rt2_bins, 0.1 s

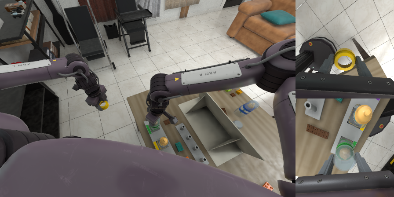R 348 36 150, 0 1 -100, -92 39 0, 53. L 366 352 151, 0 0 -100, 100 -1 0, 54. Base. Head 14 57. Camera 123 20 717, 52 13 -84, 25 -97 0

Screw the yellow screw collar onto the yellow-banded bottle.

0 128 128 125 128 128 128 136 128 128 128 128 128 128 143 128 128 128 128 128
